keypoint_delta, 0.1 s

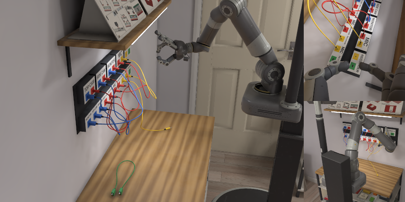R 35 629 1950, -95 13 -28, -5 -96 -28, 24, tips 0 -25 157, 30 124 157, 0 22 160, -30 125 157. Base. Camera 1852, 0 42 91, 100 -1 0

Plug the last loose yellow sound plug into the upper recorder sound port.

R507528491493497579487505588t500499500i500500500m500500500r500499501 B500500500
